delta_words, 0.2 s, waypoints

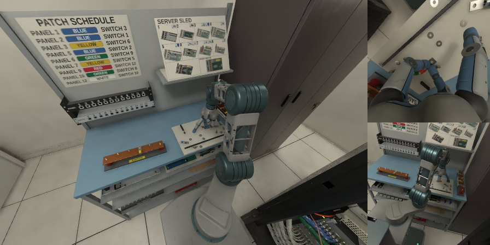R 158 602 580, -1 100 0, -50 -1 87, 0, tips 0 -8 157, 105 0 152, 0 10 157, -103 0 153. Base. Camera 674, 0 70 71, 100 0 0

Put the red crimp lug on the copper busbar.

R left 42 up 39 near 17 tipnear 1 cw 5t500505497i498500501m500493496r501500500 B500500500
